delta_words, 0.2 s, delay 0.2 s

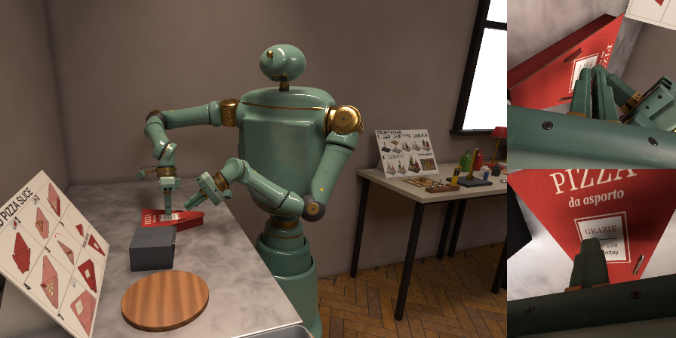R -279 441 986, 8 97 -25, -31 26 92, 0. L -210 417 985, -78 57 -26, -54 -82 -18, 5. Base. Camera 506, 1 27 96, 100 -3 0

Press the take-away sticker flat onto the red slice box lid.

R right 17 down 10 away 6 tipaway 0 L right 2 up 2 near 3 tipaway 0 open 3 B500500500
